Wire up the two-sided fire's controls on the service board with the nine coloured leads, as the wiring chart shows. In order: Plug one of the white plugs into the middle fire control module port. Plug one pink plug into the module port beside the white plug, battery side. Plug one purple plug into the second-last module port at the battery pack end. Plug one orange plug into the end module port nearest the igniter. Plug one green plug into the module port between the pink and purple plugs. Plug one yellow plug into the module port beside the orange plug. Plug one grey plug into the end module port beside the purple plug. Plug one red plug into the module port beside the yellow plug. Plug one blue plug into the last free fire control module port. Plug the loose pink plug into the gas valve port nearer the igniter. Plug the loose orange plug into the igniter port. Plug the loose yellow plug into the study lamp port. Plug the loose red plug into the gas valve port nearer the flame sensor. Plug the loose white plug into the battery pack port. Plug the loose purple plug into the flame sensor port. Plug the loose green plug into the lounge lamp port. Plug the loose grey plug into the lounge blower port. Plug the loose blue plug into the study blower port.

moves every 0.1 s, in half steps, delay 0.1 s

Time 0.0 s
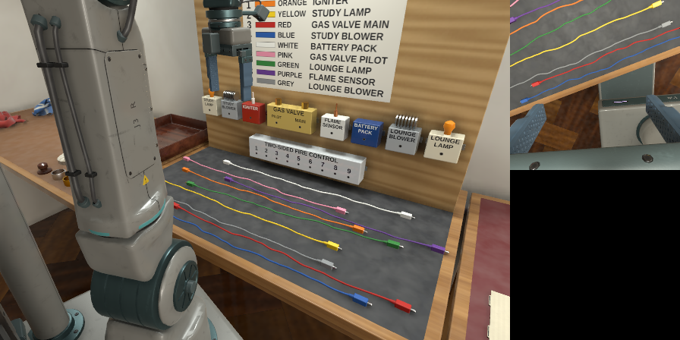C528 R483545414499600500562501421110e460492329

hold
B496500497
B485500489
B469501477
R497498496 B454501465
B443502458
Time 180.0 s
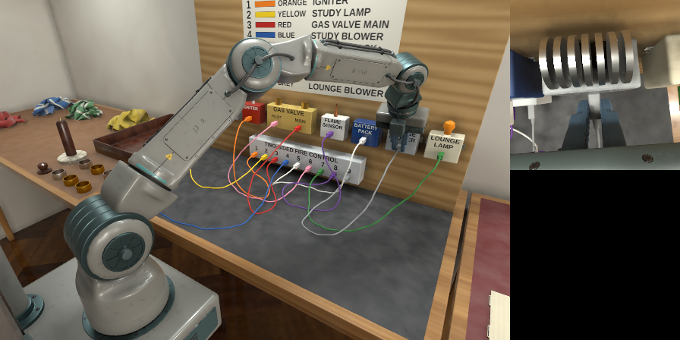C528 R594592444524591533582500443012e496531399

R498498499500500500510
hold
hold
hold
hold
hold
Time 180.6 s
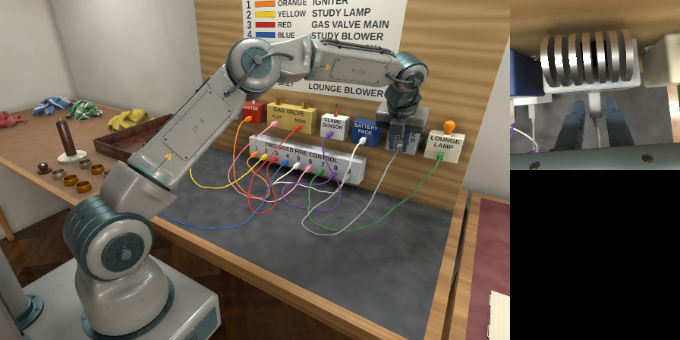C528 R594591444524591533582500443022e496531399

R481478489500496500500
R460458477500494500500
R428448469500486500500
R407464468500478500500
R393484470499472502500
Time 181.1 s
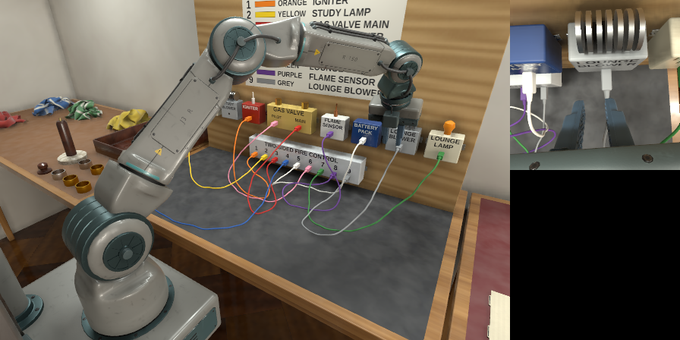C528 R584584439521591535585500448022e489522396

R386498471499470502500
R384508479499470502500
R383514485500472500500
R382516493499472502500
R383520496499472502500e437464464
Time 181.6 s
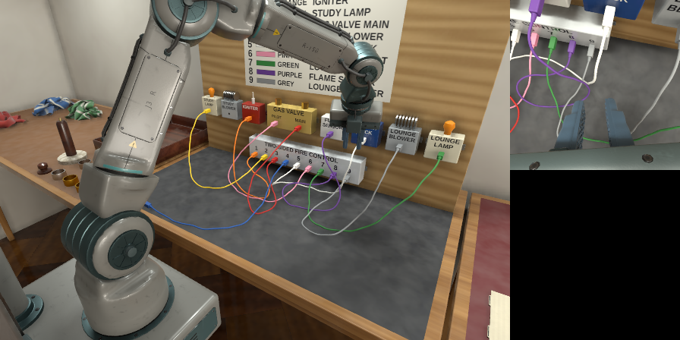C528 R555585433513591539596500471022e471505385

R385522501499472502500
R385524506500472500500
R386524509500472500500
R385526510499470502500
R386526513499470502500
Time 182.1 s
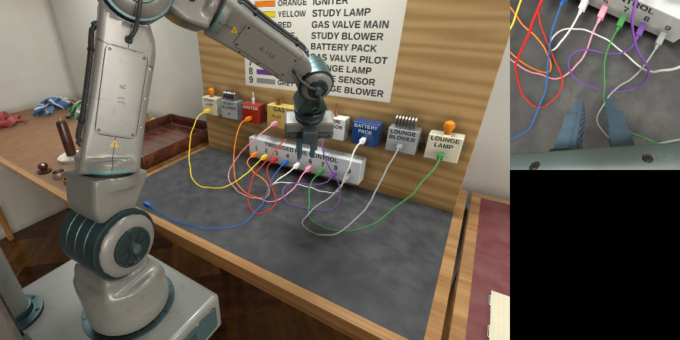C528 R526591434503591541600500495022e457497375

R388526514499472502500
R387526516500472500500
R386528518500472500500
R386528518500472500500
R387528516499472502500
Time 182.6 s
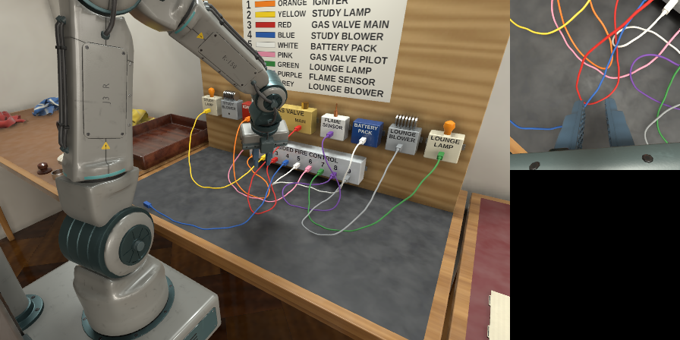C528 R497598437493591540598499520022e448494367

R388528518499472502500
R388530518499472502500
R388530518500472500500
R389532517500472500500
R389532517500472500500
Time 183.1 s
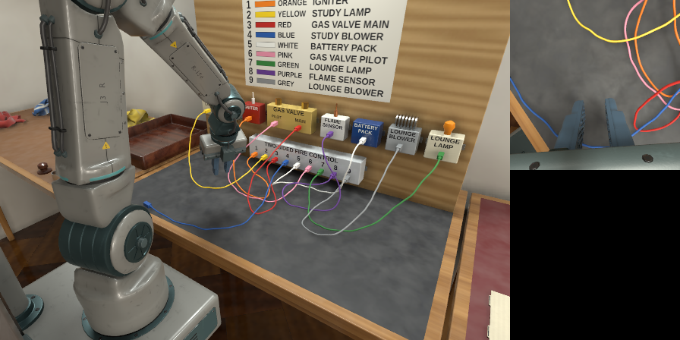C528 R469605441483591537590500543022e444493365

R390534517499472502500
R390534517501470503500
R391536516502472501500
R389538515500472500500
R391540516500472500500
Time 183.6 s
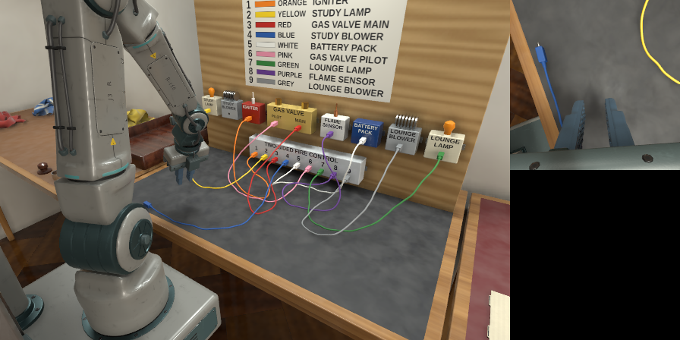C528 R441614445474591531577500564022e441494370

R396542515500472500500
R401542514502474501500e480516557
R412540510501476503500e481518555
R428536508499480502500e486518549
R458522505500488500500
